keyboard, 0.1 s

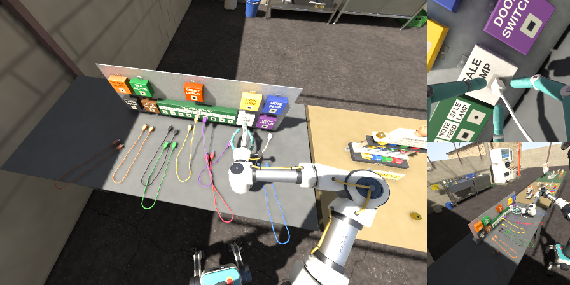R 154 672 426, 18 19 97, -4 98 -19, 40, tips 0 -26 200, 23 13 200, -23 13 200. Base. Camera 752, 0 89 46, 100 0 0

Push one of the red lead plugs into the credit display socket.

> a4 r7 s6 k3 e1 j1 x2
